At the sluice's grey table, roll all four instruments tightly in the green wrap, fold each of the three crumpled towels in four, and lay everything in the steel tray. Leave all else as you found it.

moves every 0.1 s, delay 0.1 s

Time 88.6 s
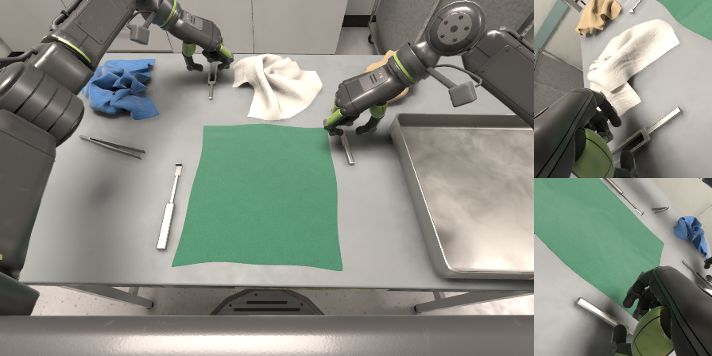C558 R543601337500600500400500491013t517527607i518566608m506543574r490540566l479539560e616568288 L468602391500599516400501495020t516477607i517429608m506457574r490460566l479461560e427560313 E500558

R498509499 L501508499
R499507499 L500507499
R499506499 L499506499
R500505499 L499505499
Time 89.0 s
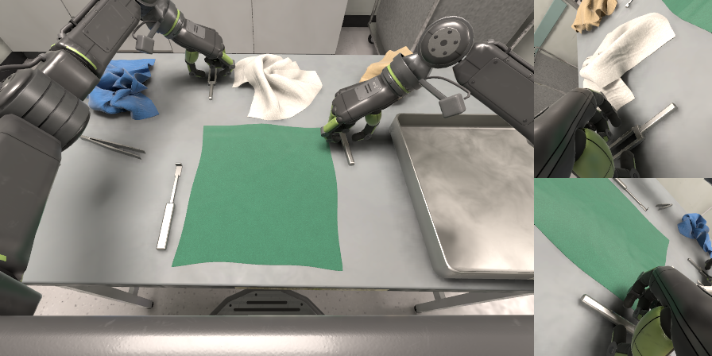C558 R542606337500600500400500491013t517527607i518566608m506543574r490540566l479539560e616569288 L468606391500599516400501495020t516477607i517429608m506457574r490460566l479461560e427562313 E500558

R500505499 L500504499
R500504499 L500504499
R499503499 L500503499
R499502499 L499504499
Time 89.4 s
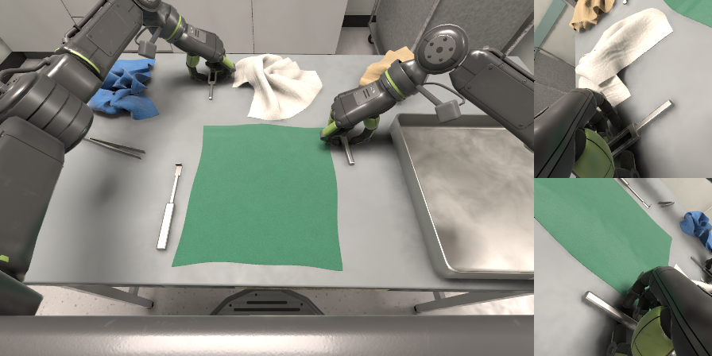C558 R542608337500600500400500491013t517527607i518566608m506543574r490540566l479539560e616570287 L468608391500599516400501495019t516477607i517429607m506457574r490460566l479461560e428563313 E500558

hold
R500501500
Ri499501500 Li500499501
hold
Lt501501500
Rt500505500i500496501 Lt501495500i500504501
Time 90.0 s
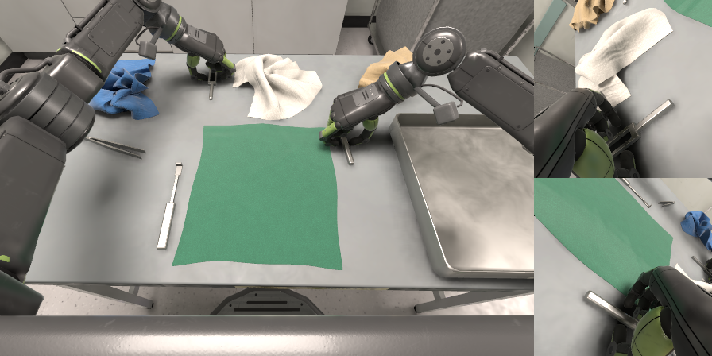C558 R542609337500600500400500491013t517527606i517566607m506543574r490540566l479539560e615571288 L468608391501599516400501495019t516477606i517429607m506457574r490460566l479461560e429563314 E500558

L499502498
R499499499 L499501498i500504501
Ri500496500 L498501499i500505500
R500500499t500501500i500495500
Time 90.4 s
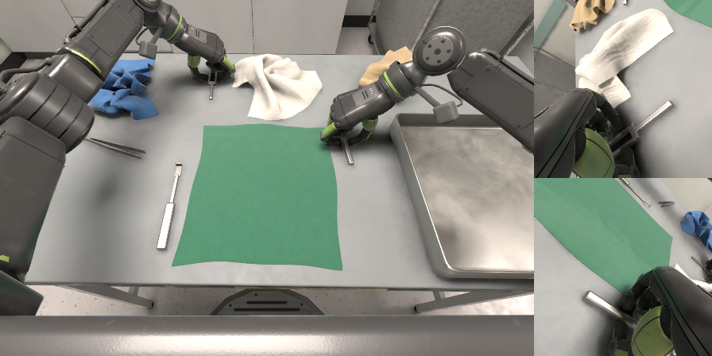C558 R542609337500600500400500491007t517532606i518563608m506543574r490540566l479539560e615571288 L469608391501599516400501495014t517473606i517432607m506457574r490460566l479461560e428563314 E500558

Rt500502500 Lt500499500i501504500
Rt500503500i500496500 Lt500498500i500504500
Rt500503500i500496500 Lt500497501i500504501
Rt500499500i500499500 Lt500496500i500504501
